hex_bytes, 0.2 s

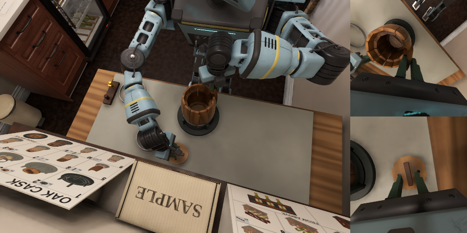R -97 871 161, 30 95 -7, -27 1 -96, 32. L 79 654 365, 1 100 -1, 97 -1 24, 12. Base. Camera 929, -10 93 35, 99 11 0

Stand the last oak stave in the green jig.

7F68058B7800800800B547FF7EE914800800800FFC800800800
